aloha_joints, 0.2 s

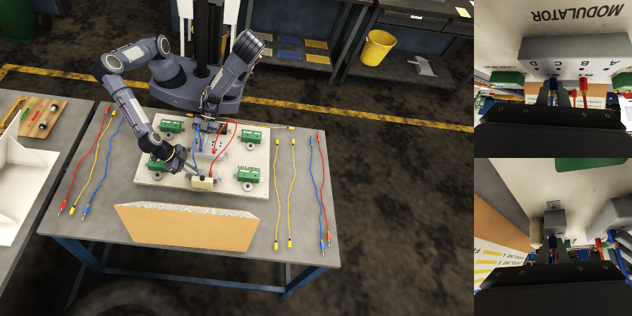R joints 2 70 32 71 -5 41 -80, 550 120 68, -6 72 -69, -100 -8 0, 14. L joints -11 42 6 141 -148 54 150, 421 117 65, 72 -4 -69, 6 100 1, 14. Torso joints 582. Base. Camera 1171 311 1108, -57 -2 -82, -19 98 10
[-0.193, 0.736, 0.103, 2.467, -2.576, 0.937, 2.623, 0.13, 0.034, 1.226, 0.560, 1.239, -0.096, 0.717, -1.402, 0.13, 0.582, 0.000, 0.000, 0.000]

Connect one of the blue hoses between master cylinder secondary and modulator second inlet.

[-0.139, 0.765, 0.139, 2.454, -2.587, 0.945, 2.599, 0.00, 0.028, 1.246, 0.546, 1.232, -0.105, 0.709, -1.403, 0.00, 0.580, 0.000, 0.000, 0.000]
